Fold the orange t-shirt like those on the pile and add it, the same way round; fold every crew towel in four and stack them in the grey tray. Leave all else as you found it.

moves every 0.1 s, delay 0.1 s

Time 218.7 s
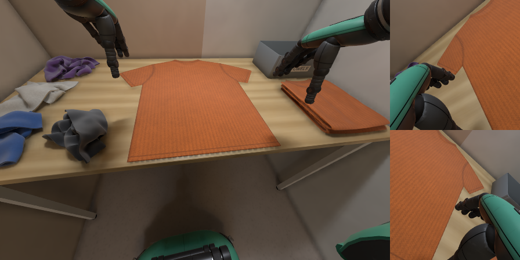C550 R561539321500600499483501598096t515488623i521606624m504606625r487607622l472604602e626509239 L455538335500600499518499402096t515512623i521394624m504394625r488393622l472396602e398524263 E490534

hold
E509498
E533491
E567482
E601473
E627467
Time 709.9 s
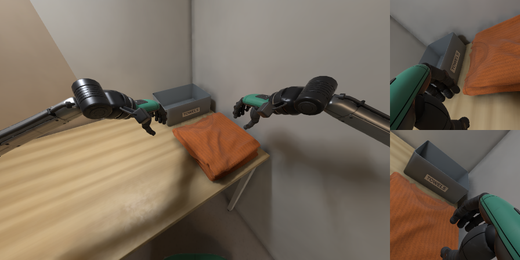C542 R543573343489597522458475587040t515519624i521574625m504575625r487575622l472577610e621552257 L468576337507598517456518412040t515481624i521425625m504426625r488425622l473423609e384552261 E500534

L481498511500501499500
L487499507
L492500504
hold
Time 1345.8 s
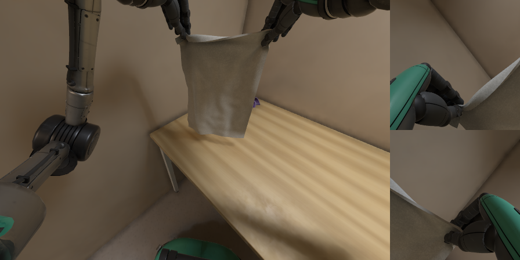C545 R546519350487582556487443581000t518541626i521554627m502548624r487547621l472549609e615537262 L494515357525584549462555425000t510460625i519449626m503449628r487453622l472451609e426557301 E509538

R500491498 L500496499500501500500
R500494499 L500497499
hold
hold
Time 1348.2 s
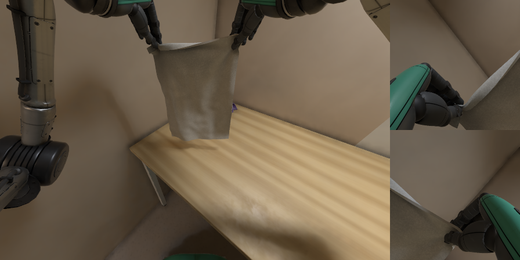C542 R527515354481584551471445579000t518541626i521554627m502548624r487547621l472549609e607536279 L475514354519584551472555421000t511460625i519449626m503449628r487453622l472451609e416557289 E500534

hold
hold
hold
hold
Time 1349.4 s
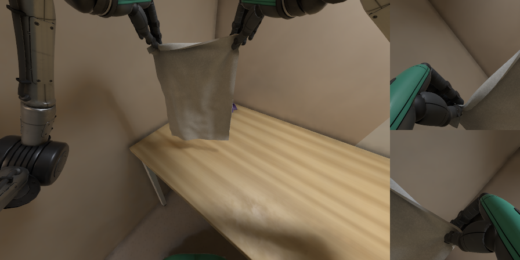C542 R527515354481584551471445579000t518541626i521554627m502548624r487547621l472549609e607536279 L475514354519584551472555421000t511460625i519449626m503449628r487453622l472451609e416557289 E500534

hold
hold
hold
hold
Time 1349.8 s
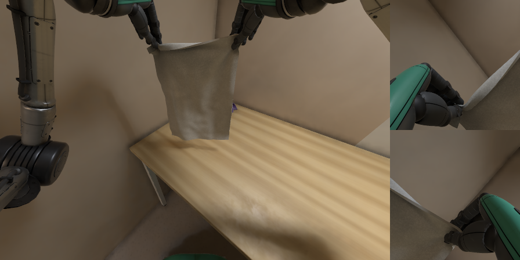C542 R527515354481584551471445579000t518541626i521554627m502548624r487547621l472549609e607536279 L475514354519584551472555421000t511460625i519449626m503449628r487453622l472451609e416557289 E500534

hold
hold
hold
hold
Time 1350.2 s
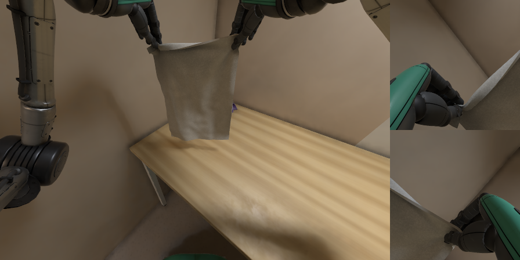C542 R527515354481584551471445579000t518541626i521554627m502548624r487547621l472549609e607536279 L475514354519584551472555421000t511460625i519449626m503449628r487453622l472451609e416557289 E500534

hold
hold
hold
hold
B499500498
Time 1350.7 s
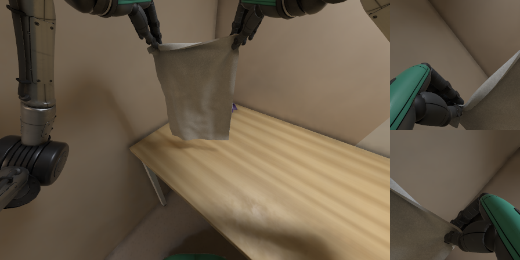C542 R527515354481584551471445579000t518541626i521554627m502548624r487547621l472549609e607536279 L475514354519584551472555421000t511460625i519449626m503449628r487453622l472451609e416557289 E500534

B494500490
B485500478
B476501464
B468502452
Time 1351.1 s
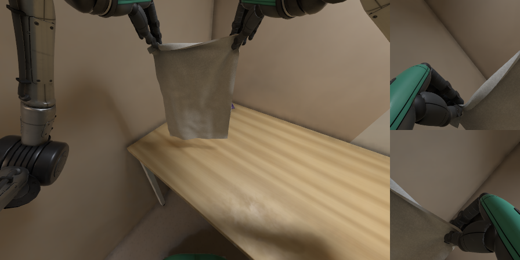C542 R527515354481584551471446579000t518541626i521554627m502548624r487547621l472549609e608536275 L475515354519584551472554421000t511460625i519449626m503449628r487453622l472451609e418557287 E500535

B462502441
B456502433
B452503426
B449504421
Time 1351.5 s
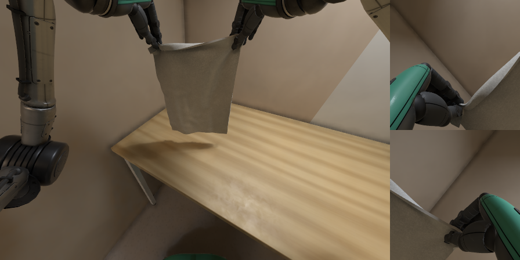C542 R528515354481584551471445579000t517541626i521554627m502548624r487547621l472549609e609536273 L475514354519584551472555421000t511460625i519449626m503449628r487453622l472451609e418557288 E500535

B448504419
B447504419
B449504422
B452503426
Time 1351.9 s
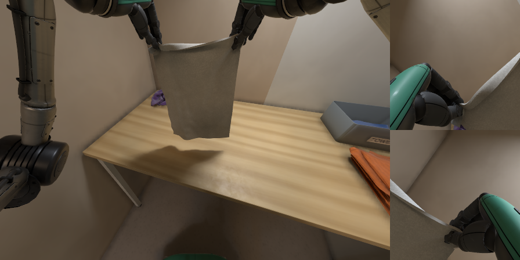C542 R528515354481584551471445579000t517541626i521554627m502548624r487547621l472549609e609536273 L475514354518584551472555421000t511461625i519448626m503449628r487453622l472451609e418557288 E500535

B457502433
B462502442
B469502453
B477501465
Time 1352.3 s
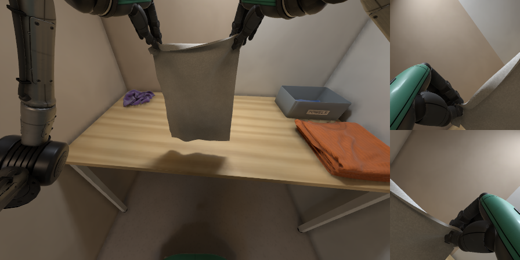C542 R527515354481584551471445579000t517541626i522554627m502548624r487547621l472549609e608536275 L475514354518584552472555421000t511461625i519448626m503449628r487453622l472451609e417557289 E500534

B486500478
hold
hold
hold
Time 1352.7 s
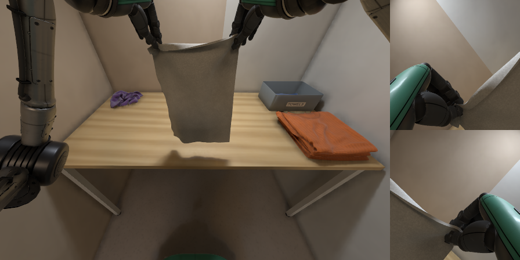C541 R527514354481583552471445578000t517541626i522554627m502548624r487547621l472549609e607536279 L475514354518584552472555421000t512461625i519448626m503449628r487453622l472451609e416557289 E500534

hold
hold
hold
hold
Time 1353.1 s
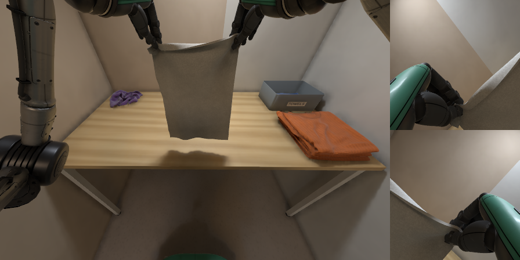C542 R527515354481584551471445579000t517541626i522554627m502548624r487547621l472549609e607536278 L475514354518584551472555421000t512461625i519448626m503449628r487453622l472451609e416557288 E500535

hold
hold
hold
hold
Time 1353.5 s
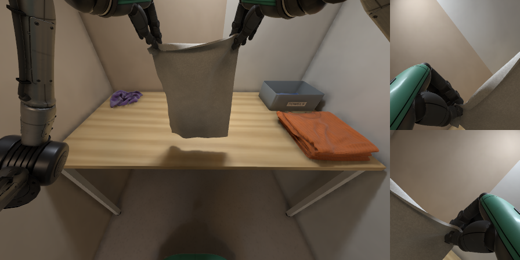C542 R527515354481584551471445579000t517541626i522554627m502548624r487547621l472549609e607536278 L475514354518584551472555421000t512461625i519448626m503449628r487453622l472451609e416557288 E500535

hold
hold
hold
hold
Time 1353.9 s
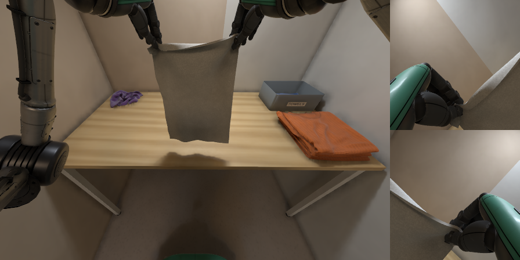C542 R527515354481584551471445579000t517541626i522554627m502548624r487547621l472549609e607536279 L475514354518584551472555421000t512461625i519448626m503449628r487453622l472451609e416557289 E500534

hold
hold
hold
hold
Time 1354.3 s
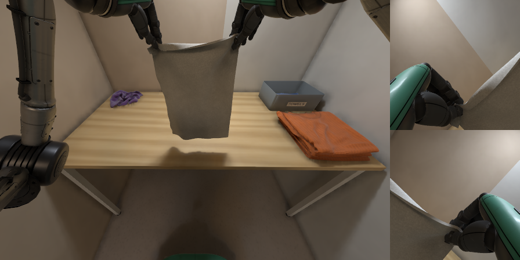C542 R528515354481584551471445579000t517541626i522554627m502548624r487547621l472549609e607536279 L475514354518584551472555421000t512461625i519448626m503449628r487453622l472451609e416557289 E500534

hold
hold
hold
hold
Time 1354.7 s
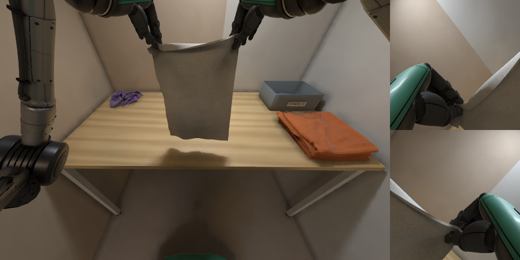C542 R528515354481584551471445579000t517541626i522554627m502548624r487547621l472549609e607536279 L475514354518584551472555421000t512461625i519448626m503449628r487453622l472451609e416557289 E500535

hold
hold
hold
hold
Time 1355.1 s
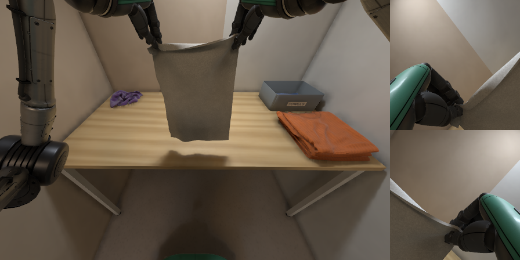C542 R528515354481584551471445579000t517541626i522554627m502548624r487547621l472549609e607536279 L475514354518584551472555421000t512461625i519448626m503449628r487453622l472451609e416557289 E500534

hold
hold
hold
hold
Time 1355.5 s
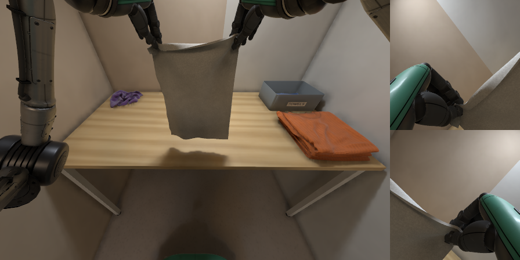C542 R527515354481584551471445579000t517541626i522554627m502548624r487547621l472549609e607536279 L475514354518584551472555421000t512461625i519448626m503449628r487453622l472451609e416557289 E500534

hold
hold
hold
hold
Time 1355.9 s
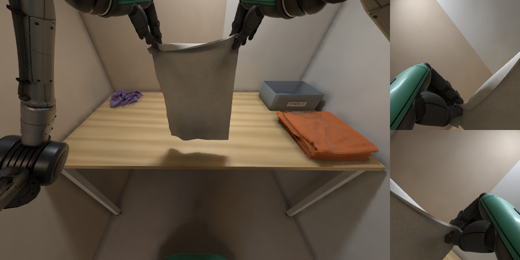C542 R527515354481584551471445579000t517541626i522554627m502548624r487547621l472549609e607536279 L475514354518584551472555421000t512461625i519448626m503449628r487453622l472451609e416557289 E500534

hold
hold
hold
hold
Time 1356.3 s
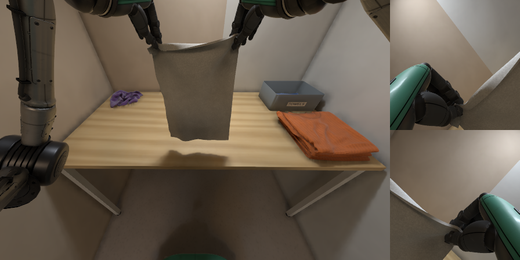C542 R528515354481584551471445579000t517541626i522554627m502548624r487547621l472549609e607536279 L475514354518584551472555421000t512461625i519448626m503449628r487453622l472451609e416557289 E500534

hold
hold
hold
hold
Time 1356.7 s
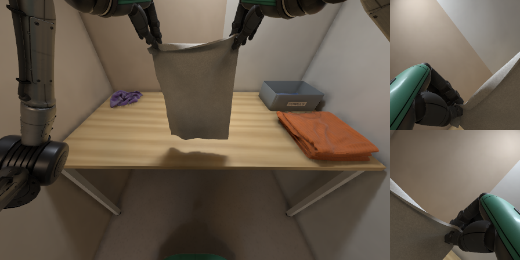C542 R528515354481584551471445579000t517541626i522554627m502548624r487547621l472549609e607536279 L475514354518584551472555421000t512461625i519448626m503449628r487453622l472451609e416557289 E500534

hold
hold
hold
hold
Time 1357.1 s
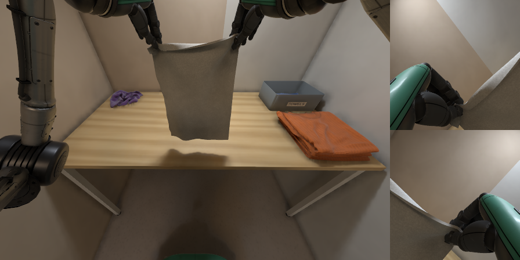C542 R527515354481584551471445579000t517541626i522554627m502548624r487547621l472549609e607536279 L475514354518584551472555421000t512461625i519448626m503449628r487453622l472451609e416557289 E500534

hold
hold
hold
R500499499 L500499499
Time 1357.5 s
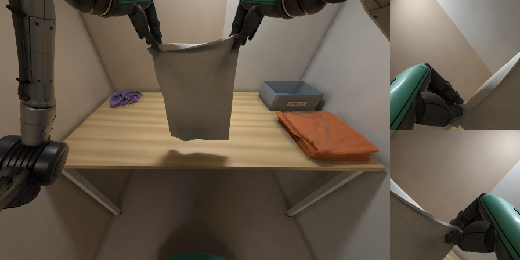C542 R527515354481584551471445579000t517541626i522554627m502548624r487547621l472549609e607536279 L475514354518584551472555421000t512461625i519448626m503449628r487453622l472451609e416557289 E500534

R500500497 L500499497
R499500496 L499500496
R499500495499500500500 L499500495499500500500
R499500495 L499500494
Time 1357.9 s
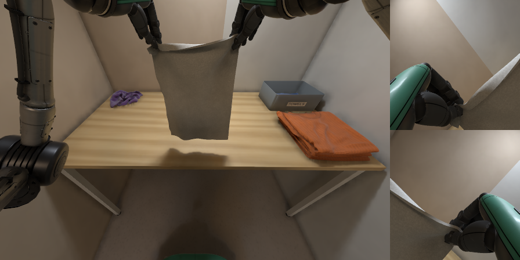C542 R527515353481584551471445579000t517541626i522554627m502548624r487547621l472549609e607536278 L475514353518584551472555421000t512461625i519448626m503449628r487453622l472451609e416557288 E500535

R499500494499500499500 L499499493499500501500
R499501492498500499500 L499500493498500501500
R499501491498500499500 L499500491
R499502490498500499500 L499501490498501501500
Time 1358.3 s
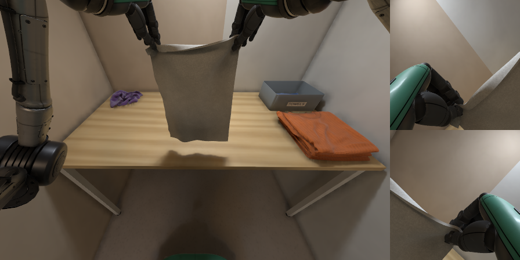C542 R527515351482585550471447580000t517541626i522554627m502548624r487547621l472549609e608535278 L475515351518585550471553420000t512461625i519448626m503449628r487453622l472451609e416557288 E500535

R499502489498500499500 L499501489498501501500
R498502488498500499500 L499501488498500501500
R498502487498501499500 L499502487498500501500
R499502486497501499500 L499502486497500501500
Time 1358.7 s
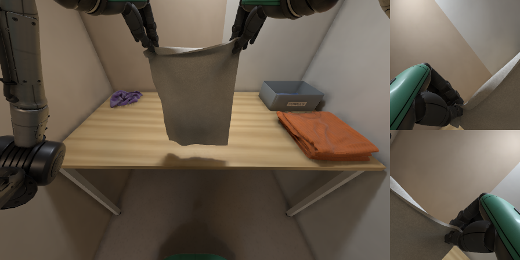C542 R527516346483586548470449581000t517541626i522554627m502548624r487547621l472549609e608535278 L474515346517586548471551419000t512461625i519448626m503449628r487453622l472451609e415556288 E500534

R499503485497500499500 L499502485497501501500t506471488i501518493m502512494
R499503484497500499500 L499502483497501501500t506476490i501516493m502510494
R499504482496500499500 L500504482496500501500
R499504481495500499500 L500504481495500502500e493493499
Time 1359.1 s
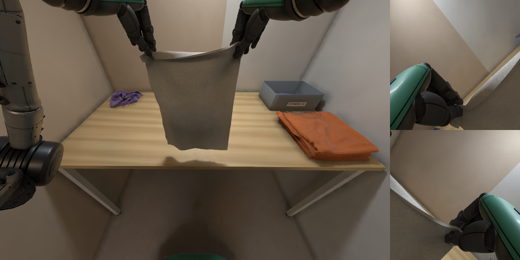C542 R526518341484588545470452583000t517541626i522554627m502548624r487547621l472549609e609535277 L474516341516588545470548418000t511461625i518448626m502449628r487453622l472451609e414556288 E500534

R499505480495500498500 L500504480495500502500t504472488i497515494m502511494e488489497
R499506479495500498500 L500505479495500502500t505467486i496516493m502512494e483487494
R499507479495500498500 L500507479495500502500t505463483i495518492m501513493e483488493
R500508479494500498500 L500508480495500502500t506460479i494519491m500515492e483488493
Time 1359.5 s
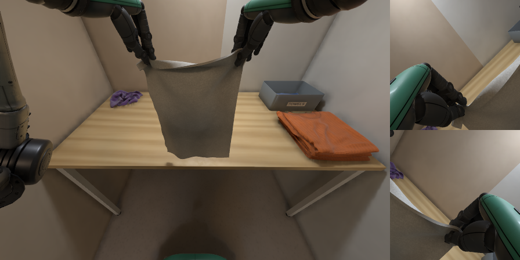C542 R526520332486591539469459586000t517541626i522554627m502548624r487547621l472549609e610534276 L474519332514591538469541414000t514462625i525452625m505449628r487453622l472451609e410553286 E500535

R500510481494500498500 L501511482495500502500t506457476i495522489m497516491e484490493
R500512484495500498500 L501512484495500501500t507454472i495525487m498517490e484491491
R500515486496500498500 L501515485495501501500e483493489
R500519487496500498500 L500519487495501501500e482495487
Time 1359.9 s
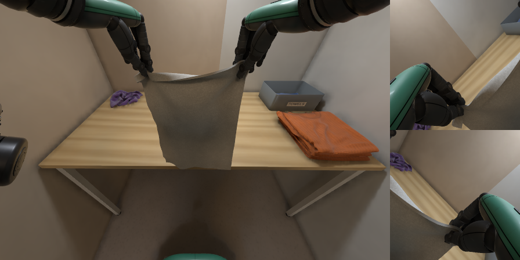C542 R526524325488594533468465588000t517541626i522554627m502548624r487547621l472549609e611533275 L474523325511594533468535412000t513461625i522450625m505449628r487453622l472451609e403549283 E500534

R499523491496500499500 L500523492t507459478i497522489m502514492e482499485
R499523497 L500523498498500501500t506467484i497518491m502512493e486505487
R500520502 L500520504t505474490i498514494m502510495
R501516506 L500515508501500500500t505475490
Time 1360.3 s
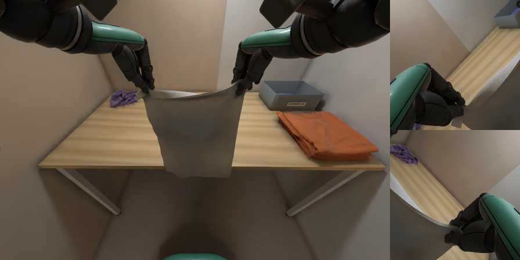C542 R526532320490595528468470590000t517542626i522554627m502548624r487547621l472549609e613536273 L474531320510595528467530410000t512461625i522450626m503449627r487453622l472451609e396548278 E500534

R501510513502500501500 L500508515502500499500
R500504520503500501500 L499503521503500498500i495514494
R500501524504500501500 L499501525504500498500
R500501525504500501500 L500501525504500499500t504472489i495515494m500512494
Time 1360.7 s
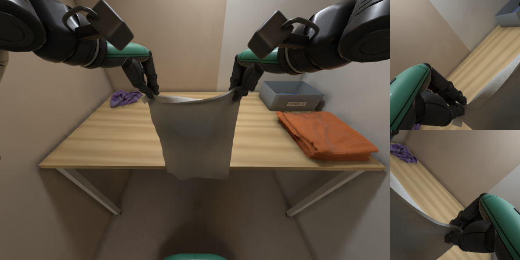C542 R526538324489595529468469589000t517542626i522554627m502548624r487547621l472549609e613539272 L474536325511595529467531411000t514461625i525450626m505448628r487453622l472451609e395552276 E500535

R501502525504500501500 L500501524504500499500e506508503
R501501524504500501500e499502501 L500501523504500499500t504473489m500511494e506509502
R501501522504500502500 L500502522504500499500t504474490i496513495
R500501522504500502500 L500502522504500499500
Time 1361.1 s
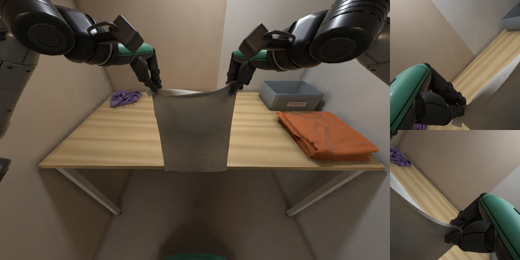C542 R526539336488593534468464588000t517542626i522554627m502548624r487547621l472549609e612541273 L474537336513593534468537413000t514462626i524450625m504449628r487453622l472451609e397555276 E500534

R500503522503500501500 L499503522503500499500
R500504522503500501500 L499504522503499499500i497514494
R501505522 L500506522502500499500
R501507522502500501500 L500507522502500499500t505475490i498515494
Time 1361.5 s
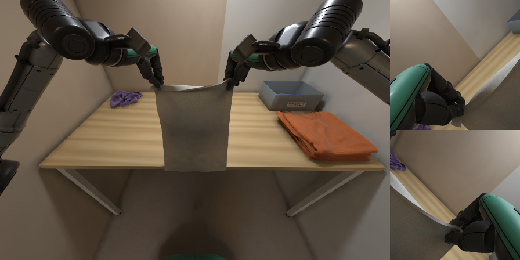C542 R526540345486591538469459586000t517542626i522554627m502548624r487547621l472549609e611543274 L474539346514591538468541414000t512461625i521449626m503449628r487453622l472451609e399557277 E500534

R500508521502500501500 L500508521502500499500
R500509520502500501500 L500510520502500499500
R501511519502501500500 L500511519502500499500
R501513518502500500500 L500513518502500499500
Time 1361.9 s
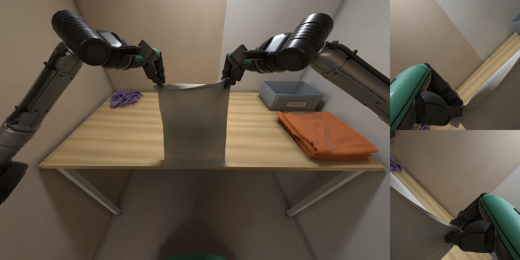C542 R526543354485590540469457585000t517542626i522554627m502548624r487547621l472549609e609545276 L474542355515590540469543415000t510461625i518449626m503449628r487453622l472451609e401559278 E500534

R500515517502500501500 L500514517502499500500
R500515517502500501500 L499516517502500500500
R500517516502500501500 L500516516502500499500
R501516516e498505501 L500517516502500499500
